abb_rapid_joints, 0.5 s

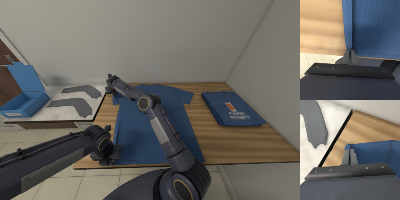R joints -15 71 17 30 -46 52 19, 785 5 31, 60 13 -79, 19 -98 -2, 3. L joints -40 10 0 128 -19 57 33, 266 75 19, 0 1 -100, -35 -94 -1, 4. Torso joints 339. Base. Head -22 42. Camera 50 -31 559, 68 -28 -68, -38 -93 0
T_ROB_R: MoveAbsJ [-15.2,71.5,17.2,30.2,-45.6,51.7,19.3], vmax, fine, tool0;
T_ROB_R: g_MoveTo 3.4;
T_ROB_L: MoveAbsJ [-40.0,10.3,0.5,128.2,-19.0,56.5,32.7], vmax, fine, tool0;
T_ROB_L: g_MoveTo 4.4;
Set_torso [339.4];
Set_base [0.0,0.0,0.0];
Set_head [-22.2,42.4];

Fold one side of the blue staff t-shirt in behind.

T_ROB_R: MoveAbsJ [-15.1,66.9,16.8,31.5,-44.1,55.2,22.9], vmax, fine, tool0;
T_ROB_R: g_MoveTo 0.0;
T_ROB_L: MoveAbsJ [-41.7,9.9,1.7,126.2,-18.5,59.9,34.6], vmax, fine, tool0;
T_ROB_L: g_MoveTo 0.0;
